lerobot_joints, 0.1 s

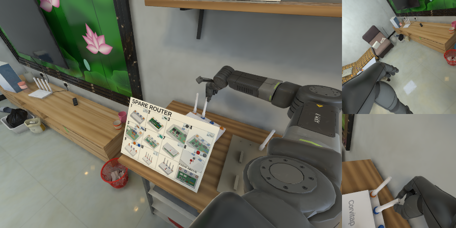R joints 67 88 -73 85 61 -53 48, 440 -644 180, 2 -2 -100, 77 -64 3, 0, tips 13 37 124, 16 56 125, 7 44 70, -9 40 63, -21 40 57. L joints 55 111 -19 125 101 -81 36, 295 417 426, 0 0 -100, -98 -17 0, 96, tips 15 12 123, 21 -106 124, 4 -106 125, -13 -107 122, -28 -104 102. Torso joints 320. Base. Head -39 40. Camera 66 -55 639, 58 -48 -66, -63 -77 1
{"right_j1.pos": 67.2, "right_j2.pos": 87.6, "right_j3.pos": -73.5, "right_j4.pos": 85.0, "right_j5.pos": 61.5, "right_j6.pos": -53.3, "right_j7.pos": 47.9, "right_grip.pos": 0, "right_thumb_x.pos": 12.7, "right_thumb_y.pos": 36.7, "right_thumb_z.pos": 124.1, "right_index_x.pos": 16.1, "right_index_y.pos": 55.9, "right_index_z.pos": 125.1, "right_middle_x.pos": 6.8, "right_middle_y.pos": 44.4, "right_middle_z.pos": 69.8, "right_ring_x.pos": -9.4, "right_ring_y.pos": 40.3, "right_ring_z.pos": 63.3, "right_little_x.pos": -21.4, "right_little_y.pos": 40.0, "right_little_z.pos": 56.7, "left_j1.pos": 55.1, "left_j2.pos": 111.2, "left_j3.pos": -18.8, "left_j4.pos": 125.0, "left_j5.pos": 101.2, "left_j6.pos": -80.8, "left_j7.pos": 35.7, "left_grip.pos": 100, "left_thumb_x.pos": 15.1, "left_thumb_y.pos": 12.0, "left_thumb_z.pos": 123.1, "left_index_x.pos": 21.1, "left_index_y.pos": -105.7, "left_index_z.pos": 124.2, "left_middle_x.pos": 4.0, "left_middle_y.pos": -106.2, "left_middle_z.pos": 125.3, "left_ring_x.pos": -12.5, "left_ring_y.pos": -106.9, "left_ring_z.pos": 121.5, "left_little_x.pos": -28.1, "left_little_y.pos": -104.4, "left_little_z.pos": 102.2, "t1.pos": 319.8, "forward.pos": 0.0, "left.pos": 0.0, "turn_left.pos": 0.0, "pan.pos": -39.3, "tilt.pos": 40.1}

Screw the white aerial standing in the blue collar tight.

{"right_j1.pos": 67.3, "right_j2.pos": 87.6, "right_j3.pos": -73.5, "right_j4.pos": 85.1, "right_j5.pos": 61.4, "right_j6.pos": -53.3, "right_j7.pos": 48.0, "right_grip.pos": 6, "right_thumb_x.pos": 14.7, "right_thumb_y.pos": 30.7, "right_thumb_z.pos": 124.1, "right_index_x.pos": 15.1, "right_index_y.pos": 61.9, "right_index_z.pos": 125.1, "right_middle_x.pos": 6.8, "right_middle_y.pos": 44.4, "right_middle_z.pos": 69.0, "right_ring_x.pos": -9.4, "right_ring_y.pos": 40.3, "right_ring_z.pos": 63.5, "right_little_x.pos": -21.2, "right_little_y.pos": 40.0, "right_little_z.pos": 56.7, "left_j1.pos": 55.1, "left_j2.pos": 111.2, "left_j3.pos": -18.9, "left_j4.pos": 125.0, "left_j5.pos": 101.2, "left_j6.pos": -80.8, "left_j7.pos": 35.7, "left_grip.pos": 100, "left_thumb_x.pos": 15.1, "left_thumb_y.pos": 12.0, "left_thumb_z.pos": 123.1, "left_index_x.pos": 21.1, "left_index_y.pos": -105.7, "left_index_z.pos": 124.2, "left_middle_x.pos": 4.0, "left_middle_y.pos": -106.2, "left_middle_z.pos": 125.3, "left_ring_x.pos": -12.5, "left_ring_y.pos": -106.9, "left_ring_z.pos": 121.5, "left_little_x.pos": -28.1, "left_little_y.pos": -104.4, "left_little_z.pos": 102.2, "t1.pos": 319.8, "forward.pos": -0.1, "left.pos": 0.0, "turn_left.pos": 0.0, "pan.pos": -39.3, "tilt.pos": 40.1}
